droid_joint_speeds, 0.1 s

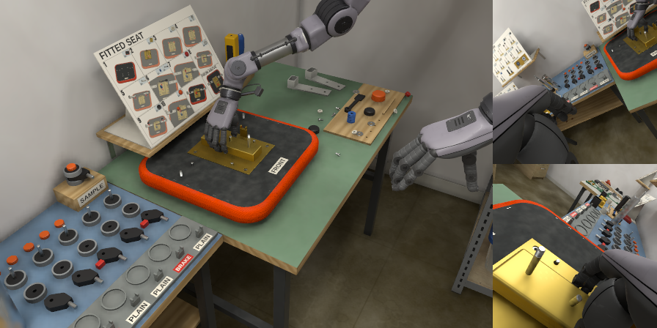R joints 26 15 46 46 -52 -59, 544 -353 74, -4 1 -100, 84 55 -3, 48, tips 15 14 125, 23 77 126, 5 77 125, -13 77 122, -34 76 109. L joints 10 36 124 52 -89 -18, 475 324 399, 6 6 -100, -74 67 0, 96, tips 15 12 123, 26 -105 124, 5 -106 125, -16 -106 122, -40 -102 103. Torso joints 653. Base. Camera 998 699 893, -34 -71 -62, -89 46 -3

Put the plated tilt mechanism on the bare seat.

[0.00, 0.00, 0.00, 0.00, 0.00, 0.00, 0.66, 0.000, 0.000, 0.000, 0.000, 0.000, 0.000, 0.000, 0.000, 0.000, 0.000, 0.000, 0.000, -0.014, -0.004, -0.002, 0.00, 0.00, 0.00, 0.00, 0.00, 0.00, 0.00, 0.000, 0.000, 0.000, 0.000, 0.000, 0.000, 0.000, 0.000, 0.000, 0.000, 0.000, 0.000, 0.000, 0.000, 0.000, 0.000, 0.000, 0.000, 0.00]
